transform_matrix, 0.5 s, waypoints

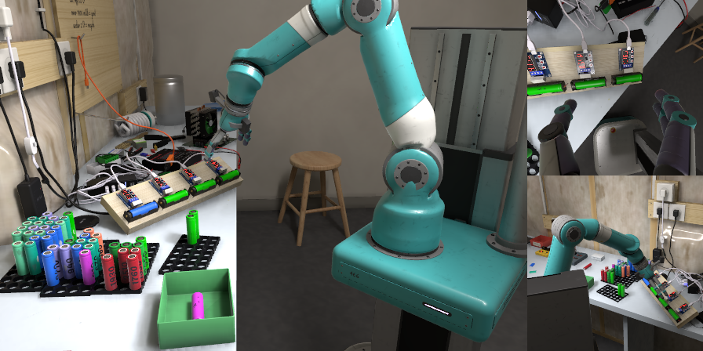R 132 -432 140, -18 -50 -85, -98 5 18, 101, tips 0 -58 122, 10 57 123, -10 57 123. Camera 817 297 427, -70 -63 -34, -66 75 0
matrix: 0.050 -0.983 -0.178 0.132 -0.867 0.046 -0.496 -0.432 0.495 0.179 -0.850 0.140; gripper: 0.101; thumb: 0.000 -0.058 0.122; index: 0.010 0.057 0.123; middle: -0.010 0.057 0.123

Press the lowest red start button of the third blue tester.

done
